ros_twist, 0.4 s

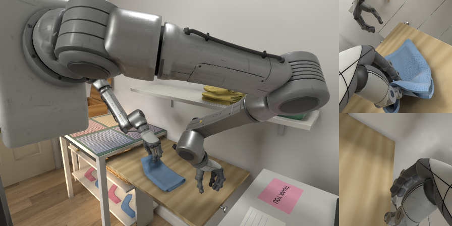R 497 -237 817, 0 0 -100, 97 -26 0, 39, tips 14 23 134, 25 78 135, 6 79 135, -11 79 132. L 528 105 783, 12 -12 -99, 9 99 -11, 2, tips 18 -46 132, 24 -64 135, 6 -64 135, -11 -60 132. Base. Camera -69 -563 1299, 70 66 -29, 69 -72 2

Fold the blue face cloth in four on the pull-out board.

right_twist: {linear: {x: 0.000, y: -0.001, z: 0.000}, angular: {x: 0.00, y: 0.00, z: 0.00}}
right_gripper: {position: 0.039}
right_thumb: {thumb_x: 0.000, thumb_y: 0.000, thumb_z: 0.000}
right_index: {index_x: 0.000, index_y: 0.000, index_z: 0.000}
right_middle: {middle_x: 0.000, middle_y: 0.000, middle_z: 0.000}
right_ring: {ring_x: 0.000, ring_y: 0.000, ring_z: 0.000}
left_twist: {linear: {x: -0.004, y: -0.029, z: 0.037}, angular: {x: 0.11, y: -0.07, z: 0.01}}
left_gripper: {position: 0.000}
left_thumb: {thumb_x: 0.000, thumb_y: 0.000, thumb_z: 0.000}
left_index: {index_x: 0.000, index_y: 0.000, index_z: 0.000}
left_middle: {middle_x: 0.000, middle_y: 0.000, middle_z: 0.000}
left_ring: {ring_x: 0.000, ring_y: 0.000, ring_z: 0.000}
cmd_vel: {linear: {x: 0.000, y: 0.000}, angular: {z: 0.000}}
